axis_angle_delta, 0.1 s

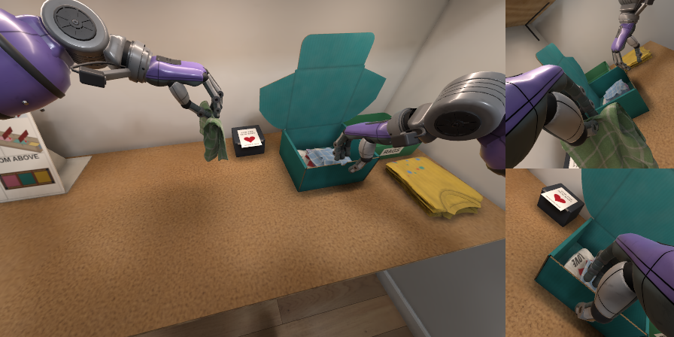R 502 -241 163, 1 1 -100, 94 35 1, 32, tips 15 23 124, 21 70 125, 4 70 125, -13 71 121. L 545 97 273, 11 -33 -94, -29 89 -35, 0, tips 16 -42 121, 21 -58 124, 4 -57 124, -13 -55 121. Base. Head 0 46. Camera 186 0 464, 70 0 -72, 0 -100 0

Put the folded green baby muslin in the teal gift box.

right position: 0.0 0.0 0.0; thumb: 0.0 0.0 0.0; middle: 0.0 0.0 0.0; ring: 0.0 0.1 0.0
left position: 0.0 0.0 0.0; thumb: 0.1 -0.5 -0.2; index: -0.1 0.4 -0.1; middle: 0.0 0.2 -0.1; ring: 0.0 0.0 0.0
base: 1.0 -3.3 -0.9
head: 0.0 0.2
